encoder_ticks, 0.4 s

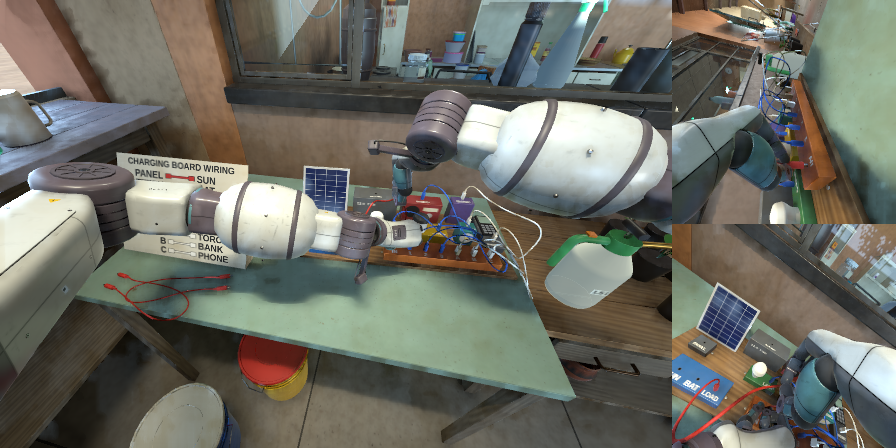R joints 115 41 -82 112 53 -83 71, 758 -75 220, 0 0 -100, 100 0 0, 0, tips 24 48 134, 28 64 136, 9 56 79. L joints 110 33 -102 112 12 -39 26, 756 -94 92, 73 -1 -69, -15 97 -17, 0, tips 21 -46 153, 25 -69 155, 9 -55 82. Torso joints 405. Base. Camera 230 11 584, 75 10 -66, 14 -99 0
3354,2514,1116,3321,2655,1100,2851,0,24,48,134,28,64,136,9,56,79,3301,2425,885,3317,2184,1604,2341,0,21,-46,153,25,-69,155,9,-55,82,405,0,0,2048

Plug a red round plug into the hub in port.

3354,2513,1116,3320,2656,1100,2851,0,25,54,131,29,60,133,9,55,80,3282,2434,894,3319,2165,1614,2351,0,23,-52,152,26,-63,153,9,-56,80,405,0,0,2048
